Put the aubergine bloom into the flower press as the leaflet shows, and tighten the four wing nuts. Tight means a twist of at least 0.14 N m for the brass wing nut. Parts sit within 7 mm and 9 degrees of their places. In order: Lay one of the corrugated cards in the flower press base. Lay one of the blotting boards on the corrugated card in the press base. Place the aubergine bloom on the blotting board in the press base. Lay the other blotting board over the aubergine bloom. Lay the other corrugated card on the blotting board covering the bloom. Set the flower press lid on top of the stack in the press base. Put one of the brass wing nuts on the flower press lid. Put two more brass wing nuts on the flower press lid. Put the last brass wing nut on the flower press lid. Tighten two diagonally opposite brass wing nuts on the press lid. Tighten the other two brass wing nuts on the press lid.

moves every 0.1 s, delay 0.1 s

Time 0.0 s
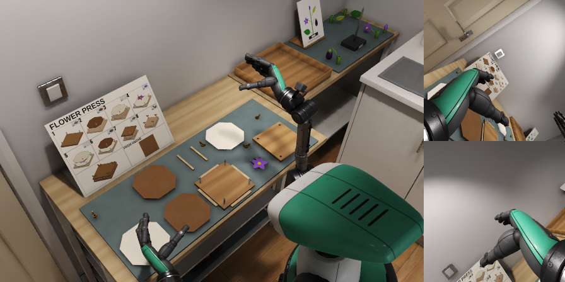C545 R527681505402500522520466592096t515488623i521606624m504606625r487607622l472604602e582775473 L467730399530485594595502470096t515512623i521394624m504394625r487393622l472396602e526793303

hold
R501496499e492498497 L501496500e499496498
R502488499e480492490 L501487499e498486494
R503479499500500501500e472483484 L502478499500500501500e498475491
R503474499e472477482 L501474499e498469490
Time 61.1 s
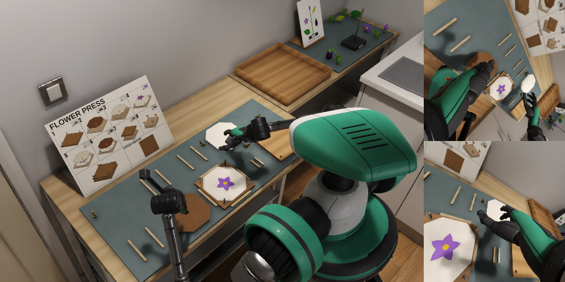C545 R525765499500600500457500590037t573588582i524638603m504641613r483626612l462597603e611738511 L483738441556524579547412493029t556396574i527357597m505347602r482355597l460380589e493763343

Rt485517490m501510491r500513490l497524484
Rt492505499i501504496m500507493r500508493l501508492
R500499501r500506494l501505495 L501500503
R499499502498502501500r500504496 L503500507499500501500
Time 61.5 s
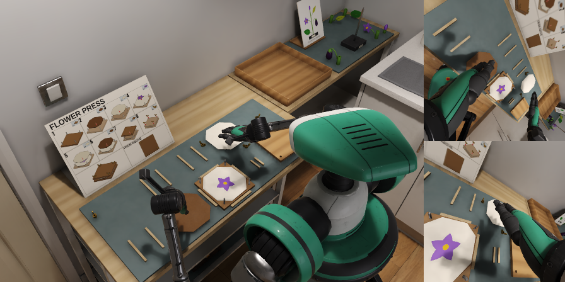C545 R525765499500600500457500590029t557604574i527643597m504653603r483643599l460622586e611738511 L483738441556524579547412493029t556396574i527357597m505347602r482355597l460380588e492763343

R498498505496505503500r500502498 L505501516
R497497508493507505500 L508502527498500502500
R496495512491509506500t501499500 L511503537497500503500
R496495515489511507500 L514503544497500504500
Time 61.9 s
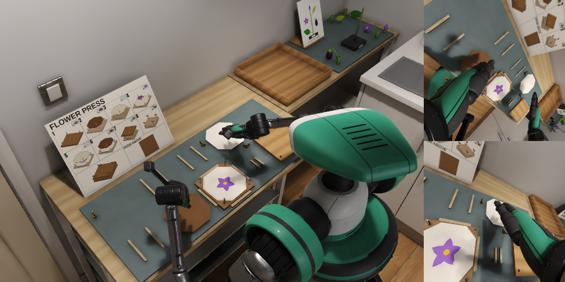C545 R523764501494599491465506594029t556604574i527643597m504654602r483645597l460623585e612739511 L486739451556528578549413496029t556396574i527357597m505347602r482355597l460380588e487760349

R496494517489513507500t500500501 L515504547497500504500
R496494518488513507500e506499500 L516504549497500504500
R496493518488513508500 L516504549496500504500
R496493519488513508500 L516504549496499504500
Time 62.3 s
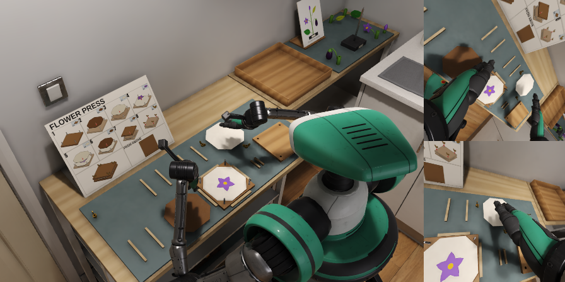C545 R521761508481595477481519596030t556604575i527643597m504654602r483645597l460623585e614739511 L492741470555534576554416500029t556396574i527357597m505347602r482355597l460379588e481757367

R497493520488513508500 L516505549496499505500
R497492522488513508500 L515504549497500505500
R498493523488513508500 L515504549497500504500
R498493523488513508500 L515504549497499504500
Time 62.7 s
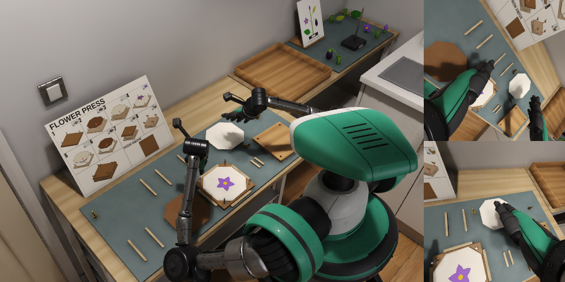C545 R519758516465588466496534594030t555604575i527643597m504654602r483645597l460623585e616740511 L498744490552541574559419504029t556396574i527357597m505347602r482355597l460379588e482754387

R499493524489513508500 L516505549496499504500
R500493524489513507500 L516505549496500504500l500498497
R501493525488513507500 L516505549497500504500
R501493526488513508500 L516505549497500504500e510474539
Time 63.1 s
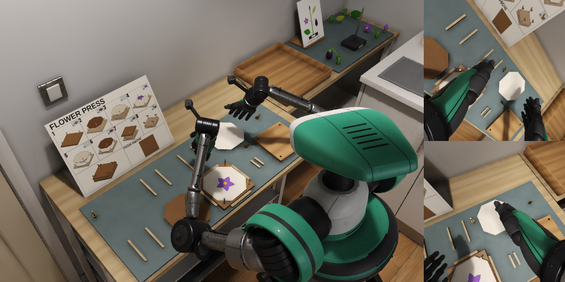C545 R518755526450577460508550586030t555604575i527643597m504654602r483645597l460623585e617741510 L504746509550548572563423508029t556396574i527357597m505347602r482355597l461379588e487748405

R501493527488513508500 L515505549497499504500e511471539
R502494527488513508500 L514505548496499505500e518472539
R502497525489512507500 L514507545496500504500
R503501522491511506500 L514509540497500503500
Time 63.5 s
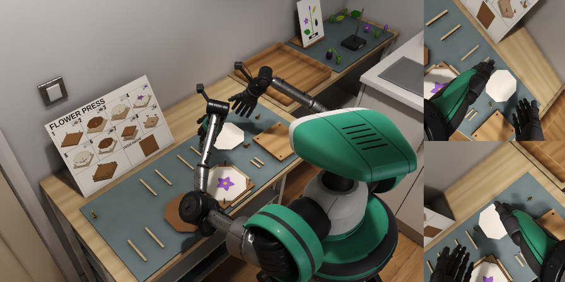C545 R518752536435564459516565574030t555604575i527643597m504654602r483645597l460623585e618742510 L509749529547555569567427512029t556396574i527357597m505347602r482355597l461379588e494737421

R502509516493508505500 L511516530498500502500e518482521
R500517510496505503500 L508521520499500502500e509487512
R499522504498503502500 L504524511e503493504
R498524500 L504525505e500499500
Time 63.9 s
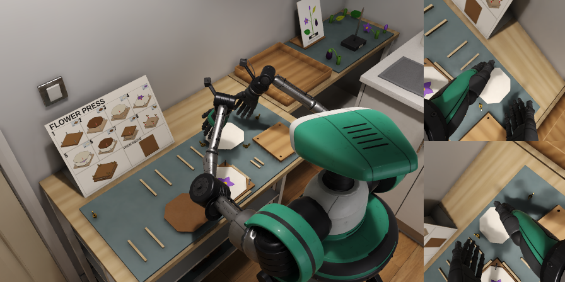C545 R518758541429558460519571568030t555604575i527643597m504654602r483645597l460623585e620745509 L512757538545558568569429514029t556396574i527357597m505347602r482355597l461379588e499732427

R499519499 L502520502e497499498
R500515499 L501515500e497499499
R500508499 L500508500e498499499
hold
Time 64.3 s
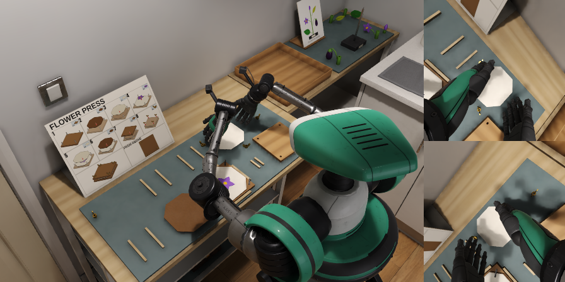C545 R518765541428557460519571568030t555604575i527643597m504654602r483645597l460623585e621747508 L513763539545557568569429514029t556396574i527357597m505347602r482355597l461379588e498732426

hold
hold
R500501501 L502502499
R501504502 L503504499e498498500
R501507503500500499500 L504508498500499500500e497498499
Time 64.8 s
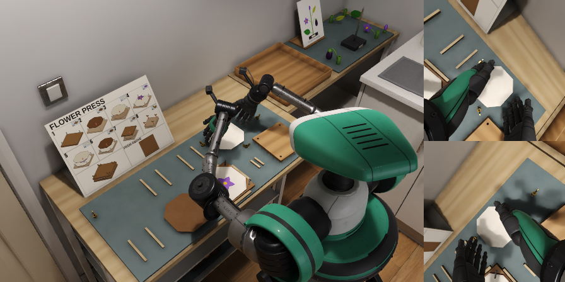C545 R518765541428557460519571568030t555604575i527643597m504654602r483645597l460623585e621747507 L514764539545557568569429514029t556396574i527357597m505347602r482355597l461379588e498732426

R502510503 L504509498e497499499
R501511502 L504511498e499502499
R500512501 L503511499
R499508499 L502508500
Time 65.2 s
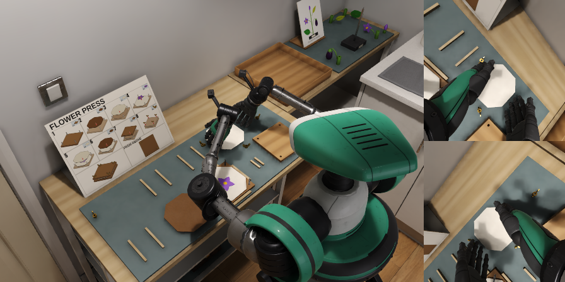C545 R518770543429558460520571568030t555604575i527643597m504654602r483645597l460623585e621748507 L515769538545557569569429514029t556396574i527357597m505347602r482355597l461379588e497732425

R498506498 L502506501
R497503497 L503503502r500501501l500501501
R496503496499500500500m500501499 L503503503r500501501l499498497
R494502495r499500500 L504503504m499500500r499501501e506504503
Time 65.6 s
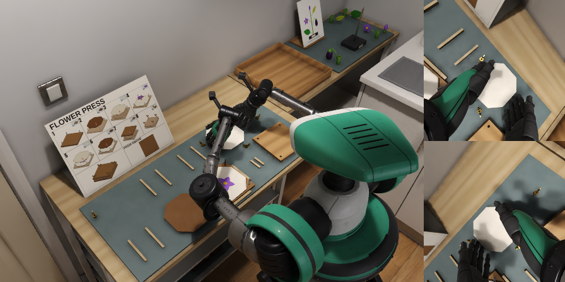C545 R517771542429558461520570568031t555604575i527643597m505655600r483647595l460623585e621749506 L516770538544558569570430515030t556396574i527357597m505346601r483354596l461380589e499732426

R494501495m499500500r499498502 L504502504e505505502
R495500496498500502500m500499501 L503501503502500498500r499503502
R498498499497500503500m500498501r498496504 L501498502503500496500m499501502r499503503
R501495501495500506500m500499501 L499495500505500494500m499502503r499504504l500498497
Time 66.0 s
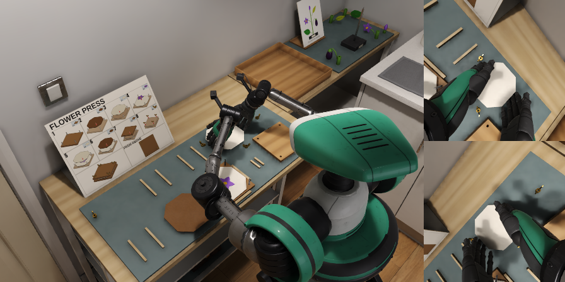C545 R516771540428557460519571568031t555604575i527643597m505656599r483647595l460623585e620749506 L516770539544557569569429515030t556396574i527357597m505345600r483354595l460379588e500733427

R503491503493500507500m499497503r498496504e507499500 L498491498507501492500r499502503
R504485503492500508500e507498501 L497485496508501491500
R504479503492500509500m500496504e506497502 L497479495508501491500m500504504r499503503
R503476499493500507500r500497504 L498475493507500493500r500504505
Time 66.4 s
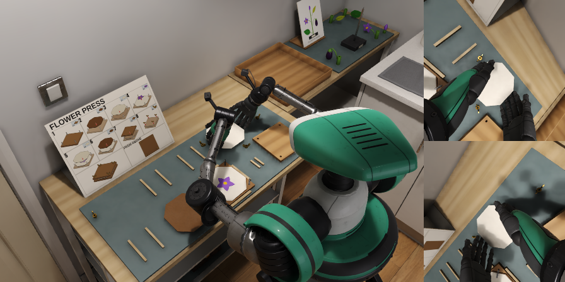C545 R518765542423547456513578561030t555604575i527643597m504655600r481645596l460623585e623748507 L515764538549547573562422508030t556396574i527357597m504345600r482353595l461380588e495736422

R501474493495499505500r500497504 L499473491505500495500r500504505
R499476480r501496504 L500476481m500503504
R498481468r501496504 L501482470m501503504r501504504
R497489454r501497504 L501489457
